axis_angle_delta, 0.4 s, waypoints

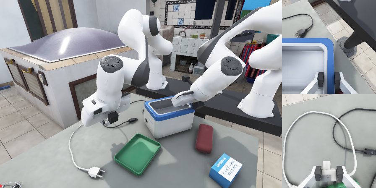R 760 -217 91, -9 -31 -95, -96 29 0, 29. L 484 37 119, -35 -49 -80, -81 58 0, 20. Camera 1096 179 475, -74 -49 -46, -55 84 -1

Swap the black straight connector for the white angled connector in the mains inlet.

right position: -2.0 1.6 -0.1; rotation: -0.04 0.03 -1.00 25.8; gripper: 0.0
left position: 0.0 0.0 0.0; rotation: -0.17 -0.29 -0.94 0.3; gripper: 0.0
